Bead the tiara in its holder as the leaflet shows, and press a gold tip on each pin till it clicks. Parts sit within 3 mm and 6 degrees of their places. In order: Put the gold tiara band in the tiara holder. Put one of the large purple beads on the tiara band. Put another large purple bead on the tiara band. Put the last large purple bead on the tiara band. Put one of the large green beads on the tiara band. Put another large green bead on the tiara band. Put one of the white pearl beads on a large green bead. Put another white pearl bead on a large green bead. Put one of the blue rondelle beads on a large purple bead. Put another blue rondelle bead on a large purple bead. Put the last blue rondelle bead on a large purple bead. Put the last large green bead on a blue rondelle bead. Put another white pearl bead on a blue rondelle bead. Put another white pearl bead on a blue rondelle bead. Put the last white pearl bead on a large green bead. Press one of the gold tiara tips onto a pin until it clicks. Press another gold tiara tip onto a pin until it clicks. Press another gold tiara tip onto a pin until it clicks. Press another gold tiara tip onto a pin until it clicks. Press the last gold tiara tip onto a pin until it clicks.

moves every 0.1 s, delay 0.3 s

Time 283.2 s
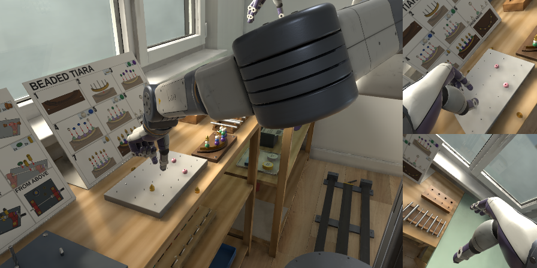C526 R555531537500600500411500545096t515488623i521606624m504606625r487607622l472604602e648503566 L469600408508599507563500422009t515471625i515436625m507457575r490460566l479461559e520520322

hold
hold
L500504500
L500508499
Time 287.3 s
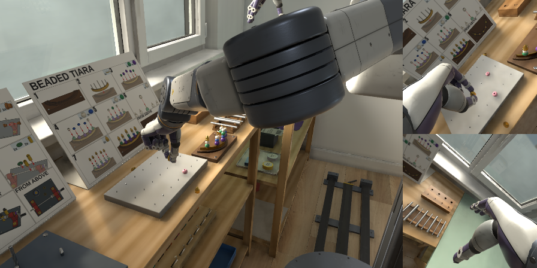C526 R555531537500600500411500545096t515488623i521606624m504606625r487607622l472604602e648503566 L481597423507599507566500425001t515464624i516441626m507457570r491459562l479460556e516521326

L535491544500496499500e477511534
L535491544500495499500e477514539
L533492541500496500500e479514542
L530494537500496500500e481511542
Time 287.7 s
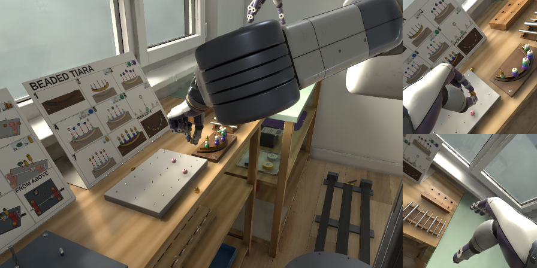C526 R555531537500600500411500545096t515488623i521606624m504606625r487607622l472604602e648503566 L493594437507600507569500428001t515464624i516441626m507457570r491459562l479460556e510524334

L525500530500497500500e486512538
L519507523500498500500e490511530
L512513514e496513519
L506515507e499511510
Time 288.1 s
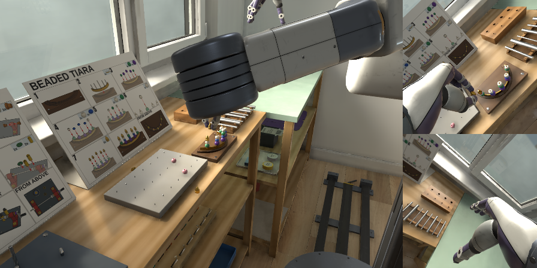C526 R555531537500600500411500545096t515488623i521606624m504606625r487607622l472604602e648502566 L505591452507599508574500432001t515464624i516441626m507457570r491459562l479460556e502529349

L502511502
hold
hold
hold
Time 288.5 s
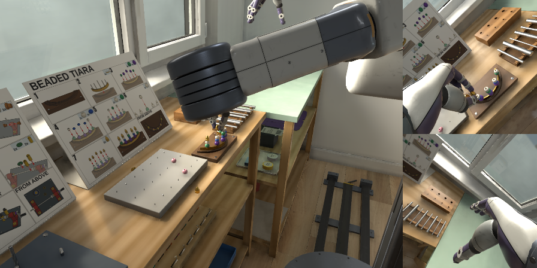C526 R555531537500600500411500545096t515488623i521606624m504606625r487607622l472604602e648503566 L509596458507599508574500433001t515464624i516441626m507457570r491459562l479460556e500533358

L499503499i501505498l500500499
L498506499m500500499r499500499
L498508499
L499506500m500500498r500500499
L500506500
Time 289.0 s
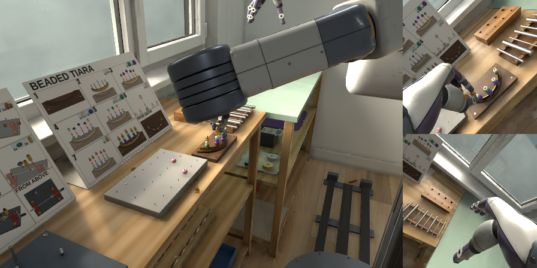C526 R555531537500600500411500545096t515488623i521606624m504606625r487607622l472604602e648503566 L509597458507599508574500433000t515464624i516441625m507457570r490459562l479460556e500534358

L501505500
L500506500
L500505500
hold
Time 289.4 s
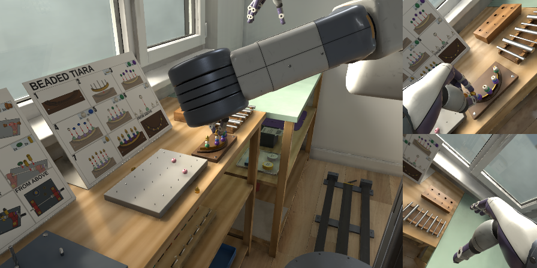C526 R555531537500600500411500545096t515488623i521606624m504606625r487607622l472604602e648503566 L509600457507599508574500433001t515465624i516441625m507456568r490459561l478460555e500535358

hold
L500500500
L500498500
hold
L500498500
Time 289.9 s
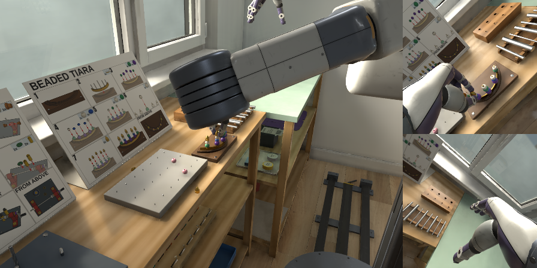C526 R555531537500600500411500545096t515488623i521606624m504606625r487607622l472604602e648503566 L509601458507599508574500433001t515465624i516442625m507456568r490459561l478460555e500536358

hold
hold
hold
hold
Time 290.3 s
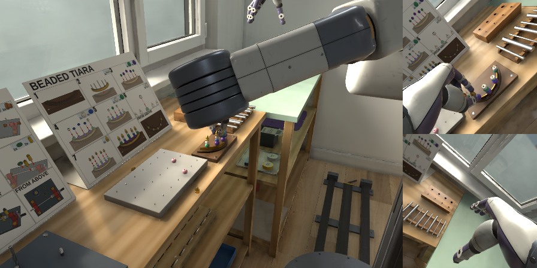C526 R555531537500600500411500545096t515488623i521606624m504606625r487607622l472604602e648503566 L509600458507599508574500433001t515465624i516442625m507456568r490459561l478460555e500536358

L500501500
Lt501496499i500503499
Lt500499500i500501500
Lt500501500i500499500
Lt500503500i500497500
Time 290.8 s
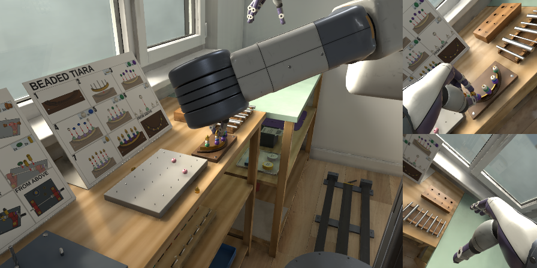C526 R555531537500600500411500545096t515488623i521606624m504606625r487607622l472604602e648503566 L509600458507599508574500433001t515465624i516442625m507456568r490459561l478460555e500536358

Lt500504500i500496500
hold
Lt500503500m500500502r500500502l500500501
Li499499500m500501503l500500502
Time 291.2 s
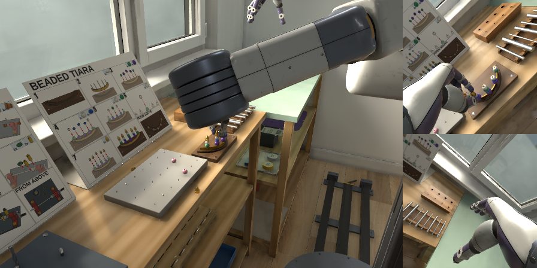C526 R555531537500600500411500545096t515488623i521606624m504606625r487607622l472604602e648503566 L509600458507599508574500433004t515467624i516440625m507456568r490459561l478460555e500536358

Lm500501504
Lr500500502l500500502
Lm499500502
Lm499499502r500500502
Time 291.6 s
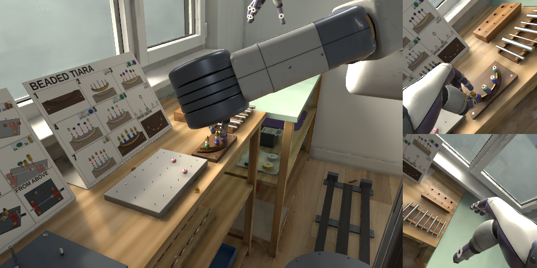C526 R555531537500600500411500545096t515488623i521606624m504606625r487607622l472604602e648503566 L509600458507599508574500433008t514470624i515437625m507457570r490459563l478460557e500536358

Ll501500501
hold
L500497500
L500491500l500501501
L498485495m500500501r500501501
L495481486500501500500
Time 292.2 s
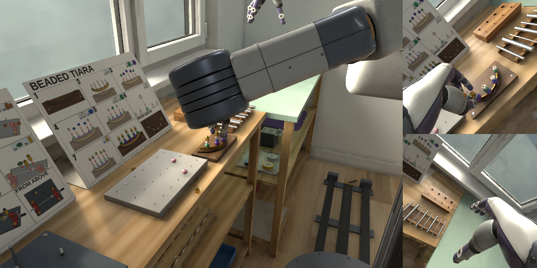C526 R555531537500600500411500545096t515488623i521606624m504606625r487607622l472604602e648503566 L509600458507599508574500433009t514470624i515436625m506457574r490459565l479460559e500536358

L492486473500504500500e508480467
L489496461500508500500
L487506454500511500500
L486510450500511500500
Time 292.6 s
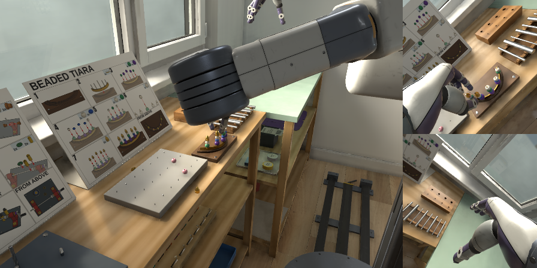C526 R555531537500600500411500545096t515488623i521606624m504606625r487607622l472604602e648503566 L508595454507599508574500432009t514470624i515436625m506457574r490460566l479461560e501531352

L485511450500511499500
L485511449500511499500
L485511450500511500500
L485512450500511500500
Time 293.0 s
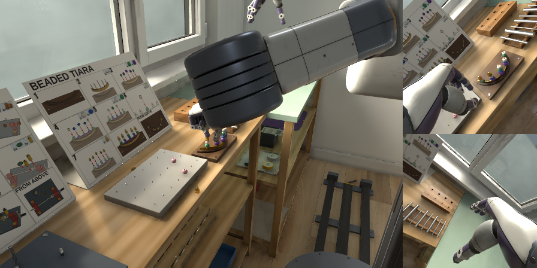C526 R555531537500600500411500545096t515488623i521606624m504606625r487607622l472604602e648503566 L503596437507600506564500423009t514470624i515436625m506457574r490460566l479461560e512525332

L486515455500510500500
L489518466500507500500
L493521477500505500500
L496520487
